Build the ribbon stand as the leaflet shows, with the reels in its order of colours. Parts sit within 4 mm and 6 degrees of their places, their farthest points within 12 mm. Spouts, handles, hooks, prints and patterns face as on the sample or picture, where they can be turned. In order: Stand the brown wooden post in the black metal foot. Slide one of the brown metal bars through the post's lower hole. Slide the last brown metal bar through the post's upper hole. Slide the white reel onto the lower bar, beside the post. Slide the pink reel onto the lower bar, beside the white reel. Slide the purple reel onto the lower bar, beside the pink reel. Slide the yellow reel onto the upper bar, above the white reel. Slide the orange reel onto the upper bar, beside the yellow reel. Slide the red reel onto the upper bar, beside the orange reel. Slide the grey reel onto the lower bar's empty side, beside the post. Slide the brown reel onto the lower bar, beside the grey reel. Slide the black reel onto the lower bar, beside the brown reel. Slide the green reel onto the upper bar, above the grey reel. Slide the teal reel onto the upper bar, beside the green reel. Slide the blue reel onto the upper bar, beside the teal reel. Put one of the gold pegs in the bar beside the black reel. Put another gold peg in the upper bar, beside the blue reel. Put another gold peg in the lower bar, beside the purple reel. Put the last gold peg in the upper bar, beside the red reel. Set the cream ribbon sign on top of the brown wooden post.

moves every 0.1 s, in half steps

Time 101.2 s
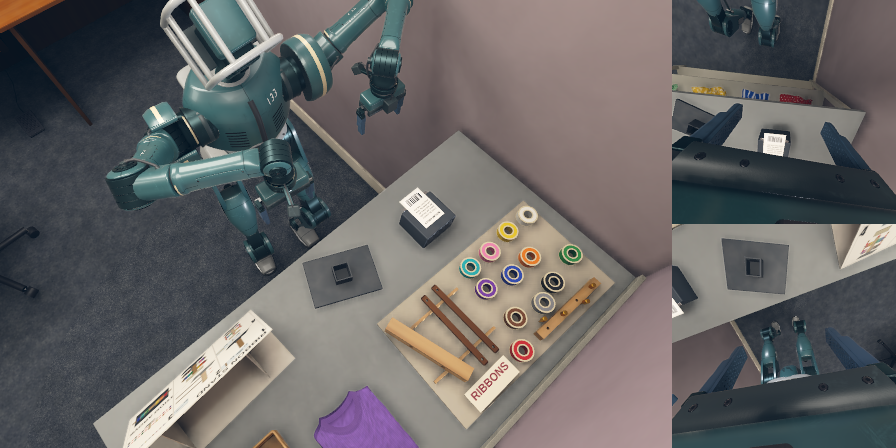C566 R468745369501600501418501443110e395701361 L525755442500600501583500556110e536706516

hold
hold
L499500501501498501500
L496502504500494503500e495498506
L496504507500488506500e490496510
L493504510500484508500e489494515
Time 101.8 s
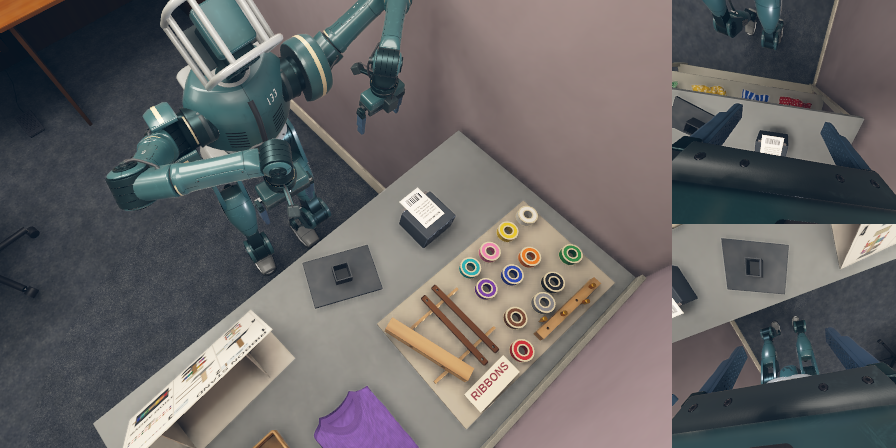C566 R468745369501600501418501443110e395701361 L524756443497600501579502562110e535706517

L491504513500480511500e486492517
L489504515499476513500e482492522
L488504516499472516500e478494526
L485504516499468518500e474494528
L485504516498462520500e473496532
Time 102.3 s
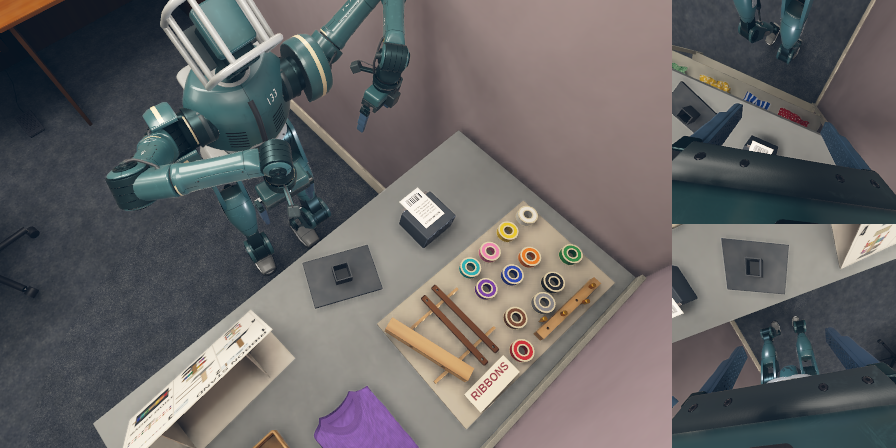C566 R468745369500600501418501443110e395701361 L521757447482598497559513580110e530704523

L485502516496458521500e470498535
L485500516495456526500e467500538
L485498513494452530500e465504541
L486494509493450531500e465508544
L488492508491448533500e465512544
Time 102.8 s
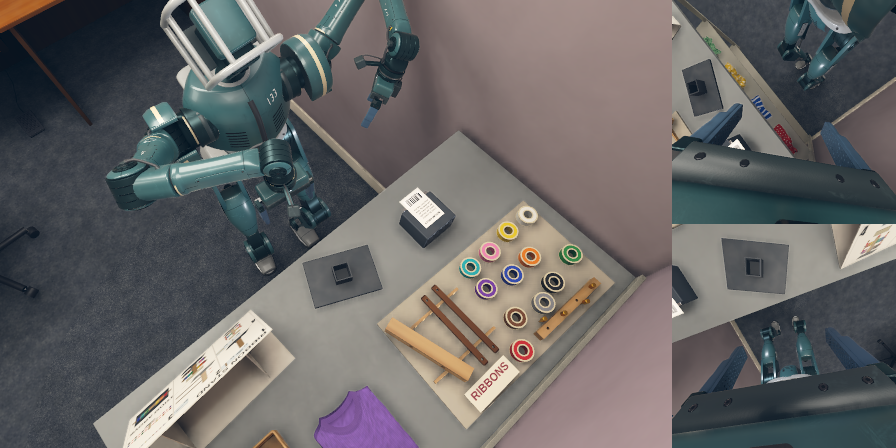C566 R468745369501600501418501443110e395701361 L517756450462590478512528595110e521705534

L490490505491448536500e463516545
L494486503489448539500
L497484500487448540500
L500480500486450542500e463530542
L503480500484452543500e466536539
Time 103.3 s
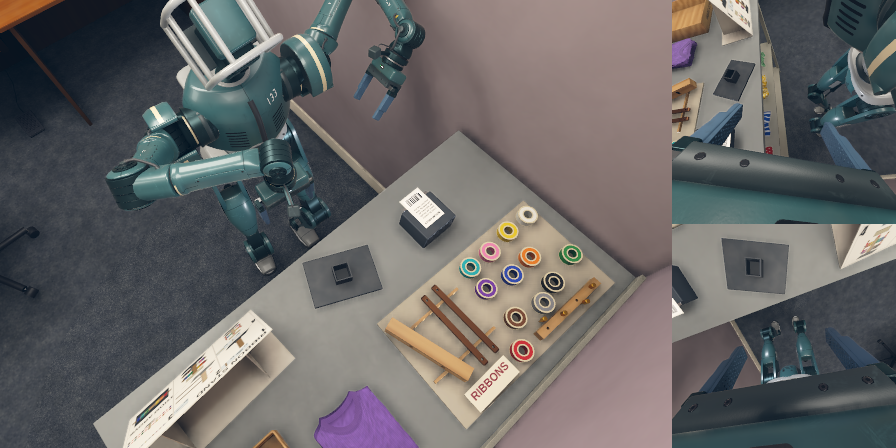C566 R468745369501600501418501443110e395701361 L516752451450568446455532583110e511711546

L507478498484456543500e469538536
L510478498484460543500e473540532
L511478500484464543500e474538528
L514480502484468540500e475536523
L516482501486474536500e481536520
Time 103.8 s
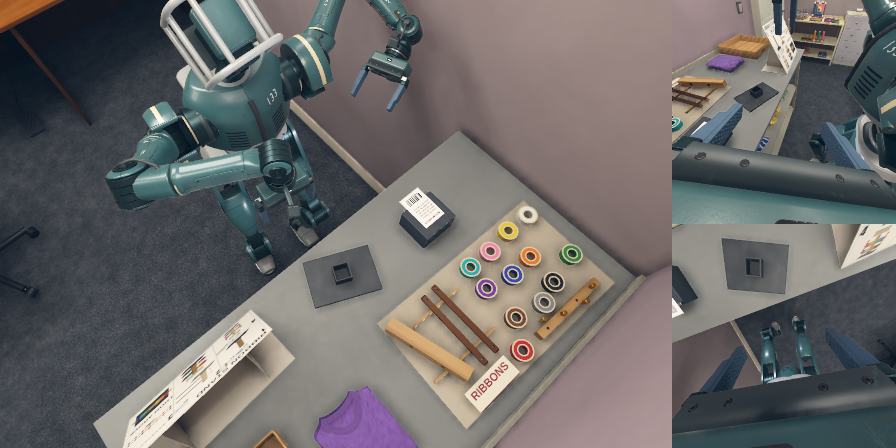C566 R468745369501600501418501443110e395701361 L519746451452537421419517557110e503722555

L514484502488478533500e485534516
L514486502490482529500e486530515
L511490502489486523500e489526512
L507492501491490519500e492520509
L504496501496492513500e493512504
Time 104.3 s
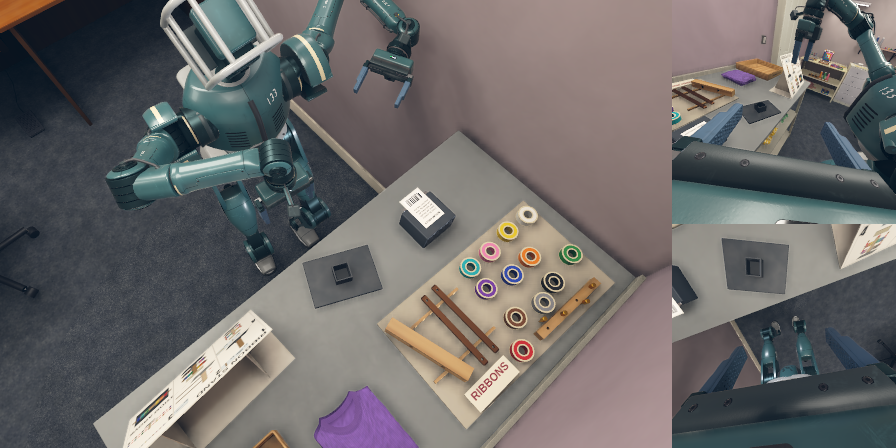C566 R468745369501600501418501443110e395701361 L522743451457518412410501544110e500730558

L503498500499496507500
hold
hold
hold
B500500498
B502502491
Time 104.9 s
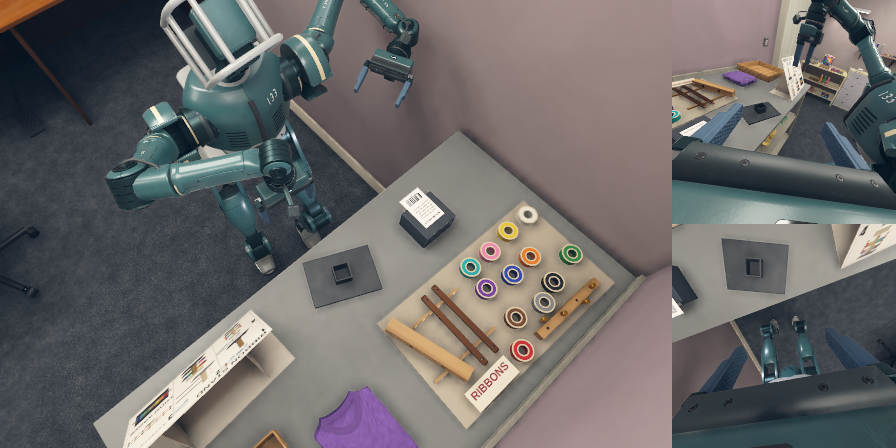C566 R467745369500600501418501443110e394701361 L522742451458517411410500543110e499730559

B506504478
B510506463
B513508450
B515509440
B517510433
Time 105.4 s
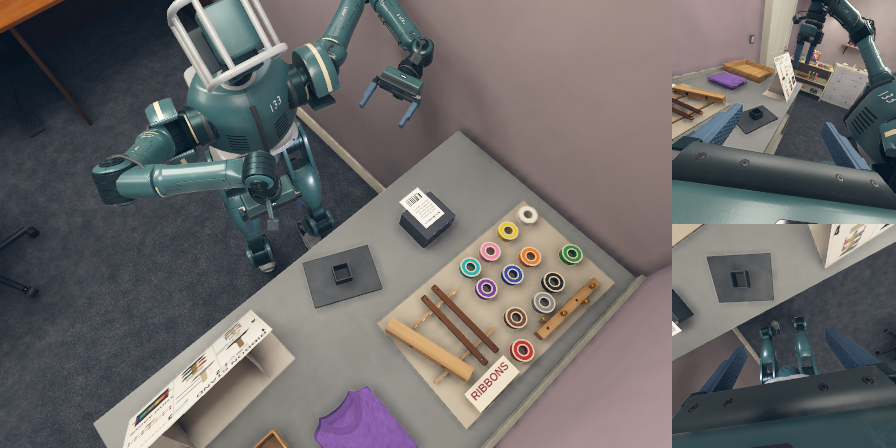C566 R459745361501600501410501456110e385701364 L525742434445517419417500556110e519730543

B518511429
B519511427
B519511428
B518510431
B516509438
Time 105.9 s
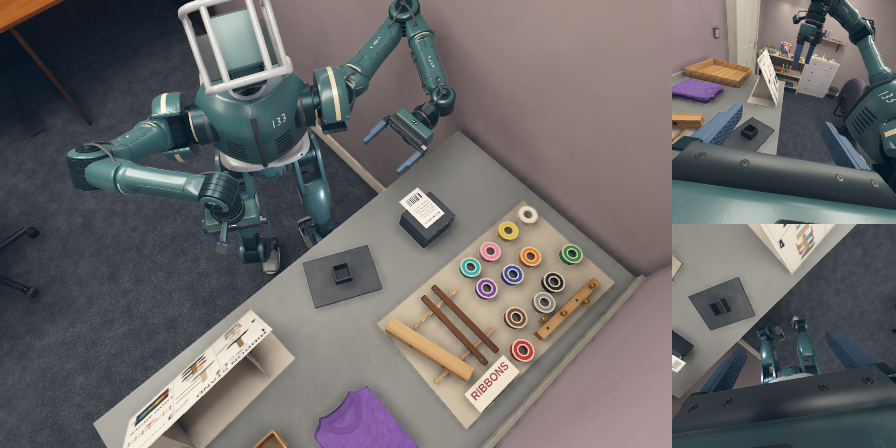C566 R440745350501600501402501482110e370701372 L524743402425518436435500576110e547730509

B513508448
B510506460
L501500502 B507504473
B503502486
hold
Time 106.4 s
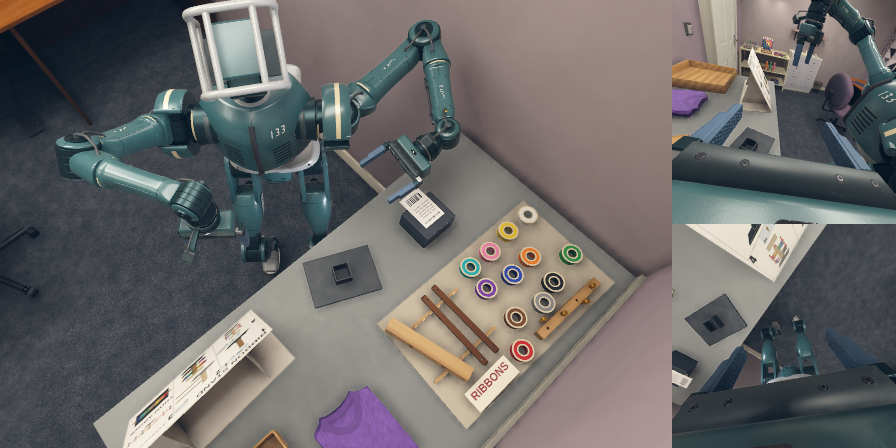C566 R429745346501600501400501495110e363701378 L520743386417518447446500584110e557730490

B500500499
B501501498
B501501496
B502501494
B502501492
